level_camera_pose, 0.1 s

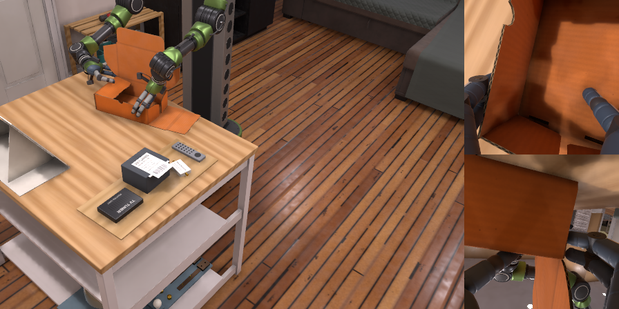R -426 977 1672, 91 29 -31, 23 28 93, 52, tips 0 -34 134, 12 35 135, -12 35 138. L -300 1012 1516, -48 86 -18, 22 32 92, 100, tips 0 61 145, 12 -55 147, -12 -57 146. Base. Camera 1051, 4 63 78, 100 -6 0
R393744668591529469523528593052t500500500i500500500m500500500 L425753629452586482522532592100t500500500i500500500m500500500 B500500500

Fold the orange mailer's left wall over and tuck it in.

R392747671589545488493539592053t500499500i500499500 L425756629452585478521536591098t500499501m500502501
